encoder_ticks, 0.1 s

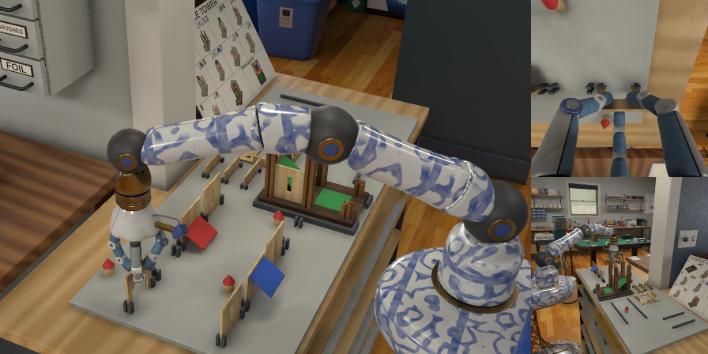R joints -25 58 0 45 0 77 -36, 626 270 92, -1 1 -100, 48 87 0, 24, tips 0 -20 147, 18 10 147, -17 10 146. Torso joints 529. Base. Camera 36 1105 991, 32 -76 -57, -91 -41 4
1762,2711,2053,2566,2050,2919,1642,24,0,-20,147,18,10,147,-17,10,146,529,0,0,2048

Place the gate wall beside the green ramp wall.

1763,2715,2053,2556,2050,2924,1641,15,0,-14,147,14,7,147,-14,8,146,529,0,0,2048
